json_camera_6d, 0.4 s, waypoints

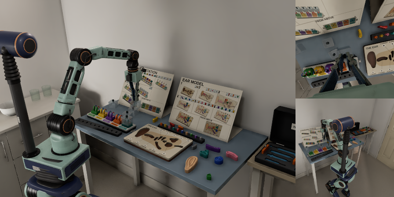R -80 -5 1955, 6 91 41, 77 22 -60, 13. Base. Camera 935, -5 -92 -40
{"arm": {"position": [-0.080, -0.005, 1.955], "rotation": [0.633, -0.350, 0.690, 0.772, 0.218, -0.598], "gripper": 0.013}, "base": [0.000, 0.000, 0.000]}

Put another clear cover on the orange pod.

{"arm": {"position": [-0.191, 0.033, 1.920], "rotation": [0.669, -0.330, 0.665, 0.741, 0.236, -0.628], "gripper": 0.000}, "base": [0.000, 0.000, 0.000]}
